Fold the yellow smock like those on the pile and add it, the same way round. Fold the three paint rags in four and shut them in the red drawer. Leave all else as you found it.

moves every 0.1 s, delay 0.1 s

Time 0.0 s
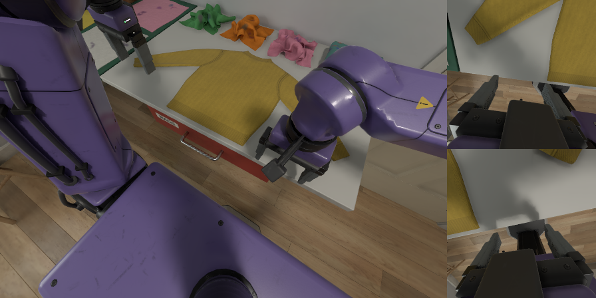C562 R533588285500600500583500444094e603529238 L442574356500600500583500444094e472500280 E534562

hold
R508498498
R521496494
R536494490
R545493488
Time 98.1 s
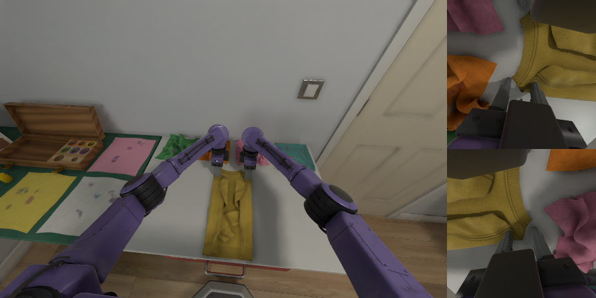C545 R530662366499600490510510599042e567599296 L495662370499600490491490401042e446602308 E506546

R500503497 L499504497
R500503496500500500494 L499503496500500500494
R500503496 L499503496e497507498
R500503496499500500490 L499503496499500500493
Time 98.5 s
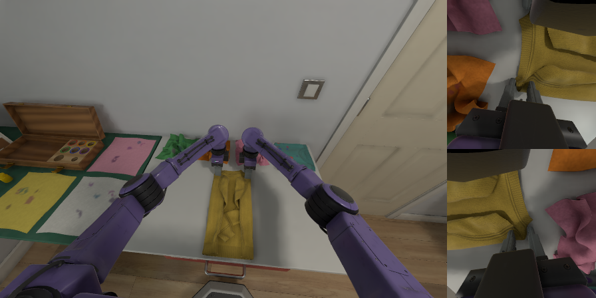C545 R530662365499599490510510599028e568599296 L496662369499599490490490401027e445603308 E506546

R500503497499500500490 L499503497
R500503497499500500496 L499504497500500500495
R500503497500500500500 L499503497
R500503497500500500494 L499504497500500500493
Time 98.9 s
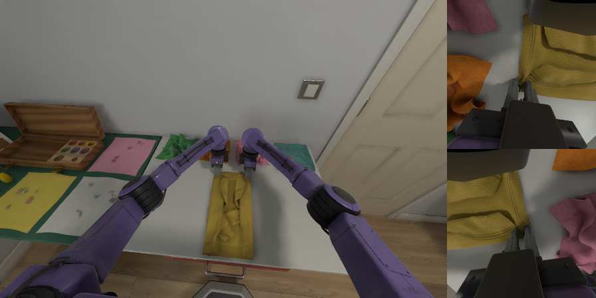C545 R530662364499599489510511599015e569600296 L495662368499599490490490401016e444604308 E506546

R500503497e504506497 L499504496
R501504497500500500496 L499504497499499500497
R501504496 L499504497
R501504497 L499504497
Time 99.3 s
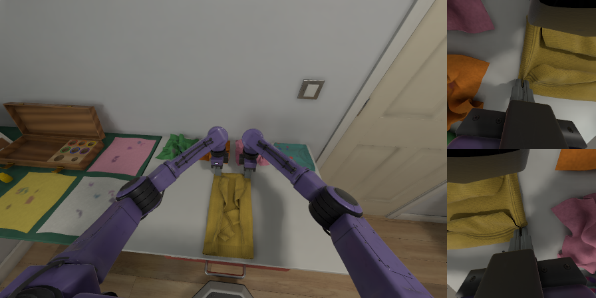C545 R529662362499599490509510599004e571601295 L495662366499599490490490401004e442605307 E506546

hold
hold
hold
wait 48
R500498497 L499497497500500501500
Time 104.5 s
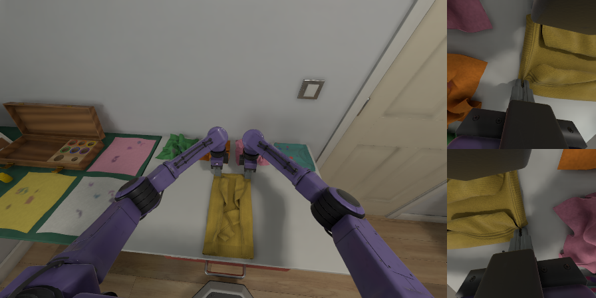C545 R530662362499600490509510599004e572601295 L495662366500599490491490401004e442605307 E506546

R500491494 L499490495
R500484492 L499483493
R501479491 L499479492501500500500
R500477489501500500500e514497498 L499477489e486499500
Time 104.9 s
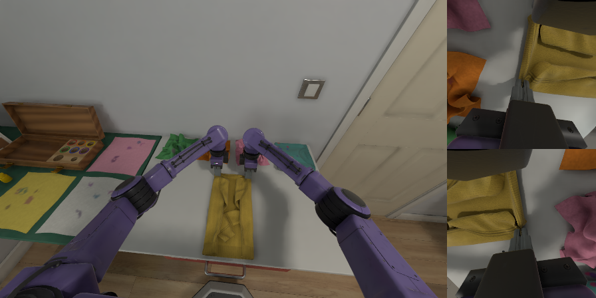C546 R529658359499599490509510599003e575601294 L495658363499599490491490401004e439605307 E506546

R499477488e514497497 L498477487501500500500e485499499
R499477486502500499500e516496497 L498477485501500500500e485498499
R498476484e517493498 L498477484502500500500e483495500
R498476482502500500500e518493497 L499476482502500500500e482495500
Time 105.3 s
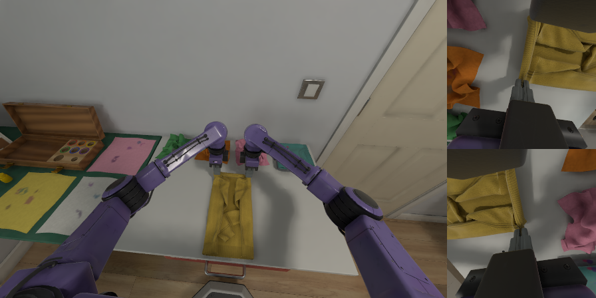C545 R529650355499600493509508599003e580599293 L494649359499600492491492401004e434604307 E506546

R498476480502500500500e518494496 L498476479502500500500
R498477477502500500500 L498477477502500500500
R498479475502500500500 L497479475502500500500
R498480473503500500500 L497480472503500499500
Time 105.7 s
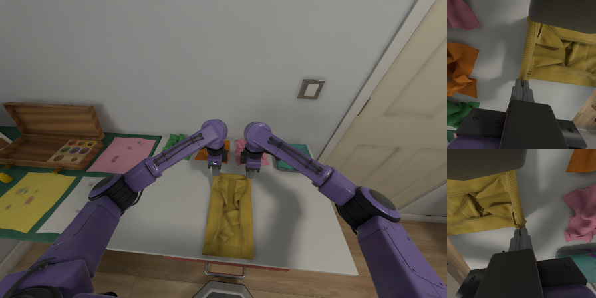C545 R528642348499600495509505599003e587597292 L494642352499600495491495401004e427602307 E506546

R498482471503500499500 L497481470503500499500e480493497
R498484469503500499500e518493493 L497484469504500500500e482494497
R498486468504500499500e516495493 L497486468504500500500e484494497
R497490467504500500500e516496492 L497490466504500500500e482495496
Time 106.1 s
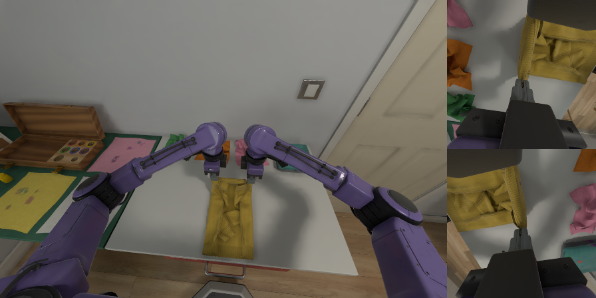C545 R527635338500600500510500600003e595594290 L493635342500600500491500400004e419599306 E506546

R497492466504500500500e515495493 L497492465504500500500e483495495
R497496465504500500500e514496493 L497495465504500500500e485497495
R497498465505500499500e512498493 L497498465505500500500e486498495
R497502466505500499500e510500493 L497502466505500500500e487501494
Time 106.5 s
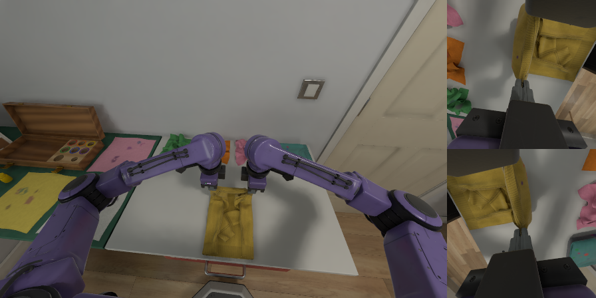C545 R526631324500600507509493599003e601592286 L491631328501600507491507401004e413598304 E506546

R497505467505500499500e509502493 L497505467505500500500e489502494
R498509468505500500500e508504493 L497508468505500500500e490504493
R497511469505500500500e506506493 L497511469505500499500e492506493
R498513471505500499500e505507494 L498513470505500499500e493509493
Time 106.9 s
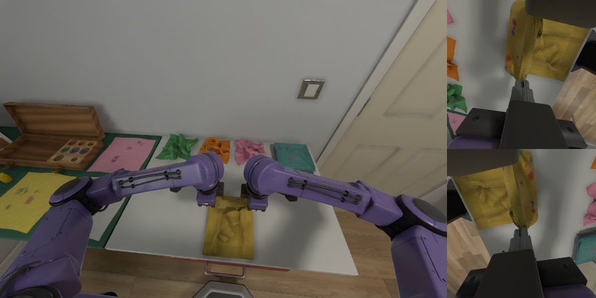C545 R525634312501599515509485598003e604593284 L490633316501599515491515402004e408598302 E506546

R497515474506500499500e503509495 L498516472506500500500e494511493
R498518476506500499500e502511494 L498517475506500500500
R498519478506500500500e501511494 L497519478506500500500
R499519480505500500500e502513493 L498519480506500500500
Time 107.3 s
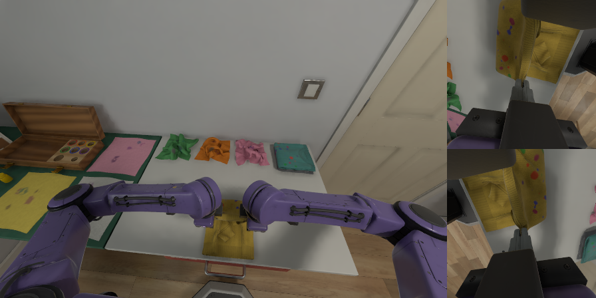C545 R524638304502598521509479597003e606596281 L489638307502598521491521403004e406602299 E506546

R499520482505500499500e500514494 L498520482506500499500
R499521484505500499500e498515494 L499520484506500499500
R498521486506500499500e498515494 L498521485505500500500
R499520488506500500500e498514493 L499520487505500500500
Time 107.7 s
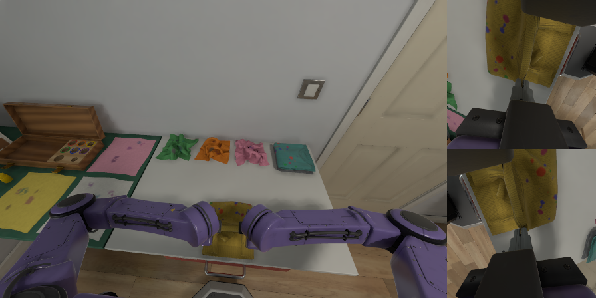C545 R524646297503596528509472596003e606601279 L488646300503596529491529405004e405608296 E506546

R499519490505500500500e499514493 L499520490505500500500
R500519492505500500500e499513493 L499519492505500499500
R500517493504500499500e498513493 L499517493505500500500
R500511495503500499500e499508495 L499511495
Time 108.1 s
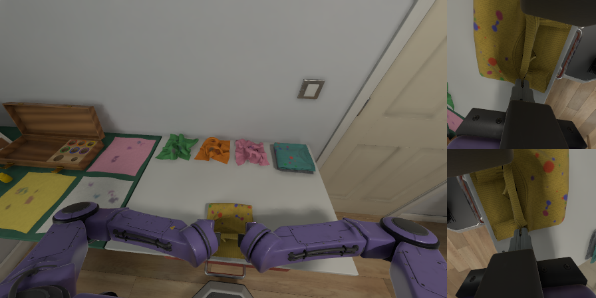C545 R523654293503593535509464593003e605606277 L488654296503593535491536407004e404613292 E506546

Re499503498 L500505498
hold
R500501500
hold
R500500500500500500511 L500500500500500499511
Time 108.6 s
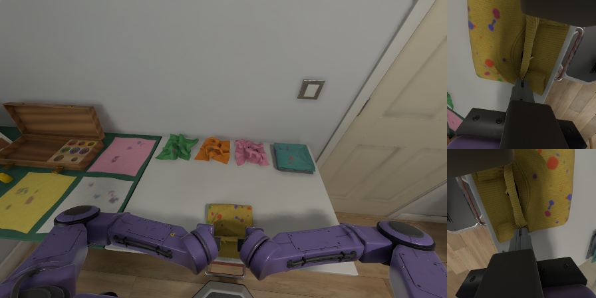C545 R523656292504593537509463592003e605608275 L488656295503593537491537408004e404614291 E506546

hold
hold
hold
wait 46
R500500500500500500508 L500500500500500500507
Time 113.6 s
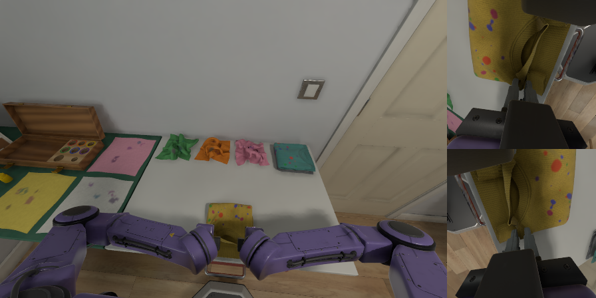C545 R523656292504593537509463592014e605608275 L488656295504593537492537408015e404614290 E506546

R499500498498500500500 L500500498498500501500
R498500495496500501500 L500500494495500501500
R498501491493500501500 L501500491493500501500
R498501489491500501500 L501501489491500501500
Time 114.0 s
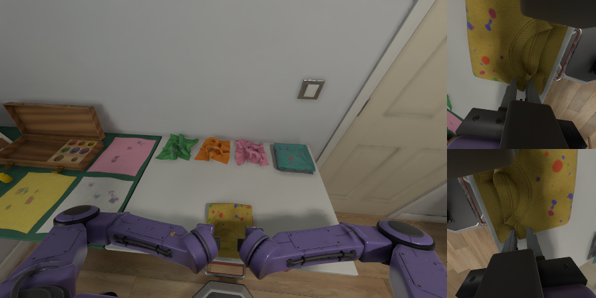C545 R523656291504594535509465593022e605608276 L488656294503594535491535407022e404614291 E506546

R497501488490500501500 L501501488490500501500
R496501488489500501500 L501501487489500501500e501501501
R496501487489500501500 L501501487489500501500e502502500
R496501486488500501500 L501501486488500501500
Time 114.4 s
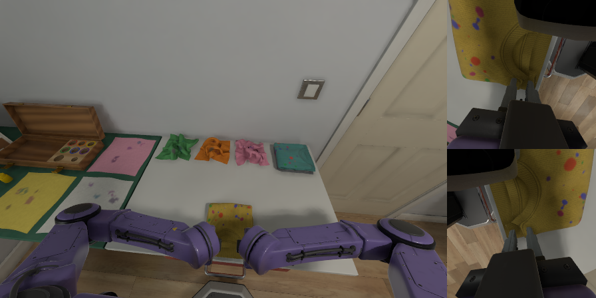C545 R522657287502597525509475596022e604608276 L488657290502597525491525404022e405614292 E506546

R496501485488500501500e498502501 L501501485488500501500
R496501486487500501500e498503500 L501501485487500501500
R500494491488500501500 L499493492488500501500
R506482500489500501503 L495481503488500501504
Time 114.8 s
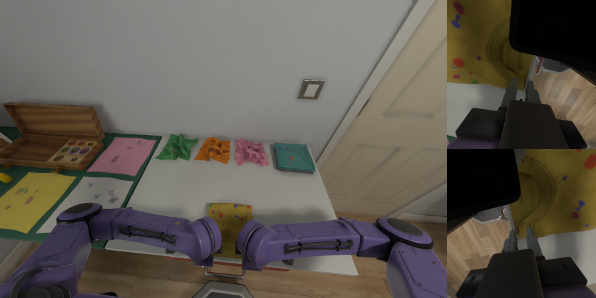C545 R520657282501600509510491599022e604608277 L488657284501600508491508401022e406614292 E506546

R513474510491500501500 L490473514490500501500
R518473516492500501508e517480497 L485473522493500500507e484479503
R525477520e520483491 L479477528e479482496
R530481523499500500508e523484485 L473482533500500500507e475484490
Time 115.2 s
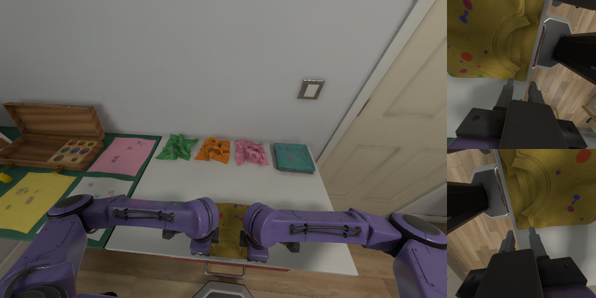C545 R524649284499600496510504599032e607602277 L485649288500600496491496401033e403607295 E506546

R536484526502500499500e526484480 L468485537e472483486
R541487527503500499506e527485475 L464487539502500500506e471484482
R544490527e526487472 L460490540503500500500e471485479
R545492527502500499504e524489470 L458493540503500500504e472488477
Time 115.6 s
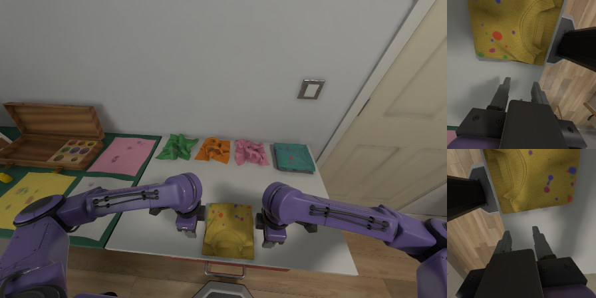C545 R537643293499600496510504599046e617596270 L475643301500600496490496401046e393601290 E506546

R544494525502500499500 L458495537503500501500
R542497522502500499500 L461497534
R531499516502500499500 L471498525502500501500
R517500509 L484499514
